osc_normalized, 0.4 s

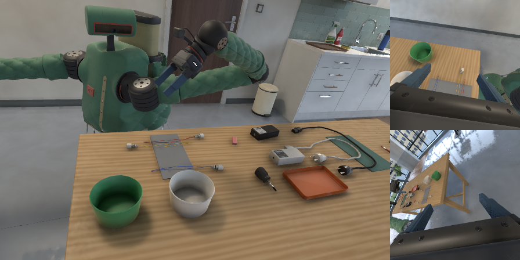R 626 -101 282, 14 84 -52, 82 -39 -42, 110. L 302 525 243, 61 -34 -72, -60 -79 -14, 110. Camera 831 936 512, -76 -40 -52, -54 83 14

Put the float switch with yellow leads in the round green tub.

[0.000, 0.000, 0.000, 0.000, 0.000, 0.000, -1.00, 0.025, -0.121, -0.038, -0.031, 0.182, -0.114, -1.00]
